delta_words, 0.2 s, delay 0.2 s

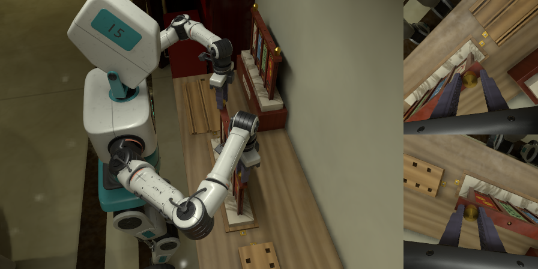R 84 959 637, 0 100 0, -37 0 93, 27. L 31 960 992, 0 100 0, 42 0 91, 38. Base. Camera 2029, -4 76 65, 100 6 0

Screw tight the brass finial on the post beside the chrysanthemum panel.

R right 0 cw 49 close 27 L right 0 ccw 49 B500500500
